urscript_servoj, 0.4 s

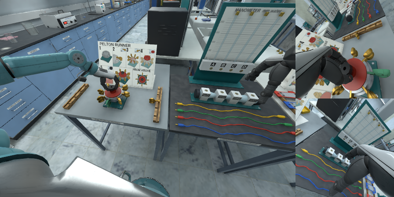R joints 105 53 -73 117 72 -92 60, 497 -222 1147, 0 0 -100, 100 0 0, 96, tips 15 -12 123, 21 106 124, 4 106 125. L joints 108 76 -112 96 110 -46 -31, 495 381 965, -1 1 -100, -74 68 2, 28, tips 14 -24 124, 21 -68 125, 4 -67 125. Torso joints 311. Base. Camera 142 27 1365, 64 23 -74, 34 -94 0
servoj([1.8316, 0.9306, -1.2685, 2.0354, 1.2560, -1.6009, 1.0554]) # right
rq_move(0) # right
set_thumb([0.015, -0.012, 0.123]) # right
set_index([0.021, 0.106, 0.124]) # right
set_middle([0.004, 0.106, 0.125]) # right
servoj([1.8853, 1.3214, -1.9562, 1.6827, 1.9140, -0.8026, -0.5494]) # left
rq_move(180) # left
set_thumb([0.014, -0.024, 0.124]) # left
set_index([0.021, -0.068, 0.125]) # left
set_middle([0.004, -0.067, 0.125]) # left
set_torso([0.311])
set_base([0.000, 0.000, 0.0000])

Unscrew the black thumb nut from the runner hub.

servoj([1.8317, 0.9329, -1.2679, 2.0374, 1.2561, -1.6007, 1.0552]) # right
servoj([1.9259, 1.3724, -1.9915, 1.9618, 1.1722, -0.8265, 0.6284]) # left
rq_move(219) # left
set_thumb([0.019, -0.040, 0.120]) # left
set_index([0.021, -0.057, 0.123]) # left
set_middle([0.004, -0.064, 0.124]) # left
set_base([0.000, 0.000, -0.0001])
